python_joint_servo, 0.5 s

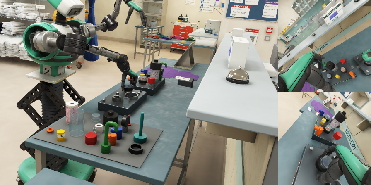R joints 105 33 -112 105 88 -36 11, 461 29 76, -2 0 -100, 45 89 -1, 69, tips 15 5 124, 24 89 126, 6 89 126, -10 40 66, -21 39 59. L joints 117 60 -59 107 87 -109 44, 426 253 447, 0 0 -100, -100 0 0, 96, tips 15 12 123, 21 -106 124, 4 -106 125, -13 -107 122, -28 -104 102. Torso joints 273. Base. Camera 818 -1459 575, -18 93 -33, 97 21 8
right.servo_j([1.834, 0.567, -1.950, 1.829, 1.536, -0.629, 0.195])
right.gripper.move(0.069)
right.move_thumb(0.015, 0.005, 0.124)
right.move_index(0.024, 0.089, 0.126)
right.move_middle(0.006, 0.089, 0.126)
right.move_ring(-0.010, 0.040, 0.066)
right.move_little(-0.021, 0.039, 0.059)
left.servo_j([2.036, 1.049, -1.033, 1.862, 1.517, -1.896, 0.766])
left.gripper.move(0.096)
left.move_thumb(0.015, 0.012, 0.123)
left.move_index(0.021, -0.106, 0.124)
left.move_middle(0.004, -0.106, 0.125)
left.move_ring(-0.013, -0.107, 0.122)
left.move_little(-0.028, -0.104, 0.102)
torso.move(0.273)
base.move(0.000, 0.000, 0.000)

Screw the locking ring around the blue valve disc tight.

right.servo_j([1.542, 0.432, -1.591, 1.409, 2.052, -1.152, -1.114])
right.gripper.move(0.070)
right.move_middle(0.006, 0.090, 0.126)
right.move_ring(-0.010, 0.040, 0.065)
left.servo_j([2.032, 1.052, -1.034, 1.864, 1.517, -1.893, 0.765])
